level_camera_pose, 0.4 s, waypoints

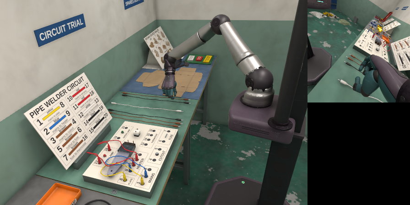R 74 708 1267, 16 98 -7, -32 -1 -95, 10, tips 17 29 106, 17 65 108, 6 44 75, -10 40 66, -21 39 60. Base. Camera 1591, -3 50 87, 100 7 0
R518677567516598493468499405010t500500500i500500500m500500500r500500500l500500500 B500500500

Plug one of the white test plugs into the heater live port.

R522695569521597493467500406010m500500501
